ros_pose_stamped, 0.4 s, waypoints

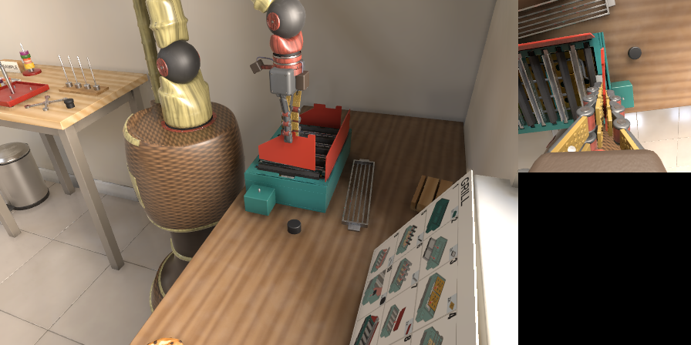R 213 -398 1006, 1 0 -100, -76 -65 -1, 2. Base. Camera -137 -1169 1458, 27 79 -55, 93 -36 -6
pose: {position: {x: 0.2127, y: -0.3980, z: 1.0055}, orientation: {x: -0.909, y: 0.418, z: -0.004, w: 0.003}}
gripper: {position: 0.0019}
base: {forward: 0.0000, left: 0.0000, turn_left: 0.000}

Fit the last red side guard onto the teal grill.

pose: {position: {x: 0.2087, y: -0.3961, z: 0.9697}, orientation: {x: -0.930, y: 0.367, z: -0.003, w: 0.001}}
gripper: {position: 0.0000}
base: {forward: 0.0000, left: -0.0001, turn_left: 0.000}
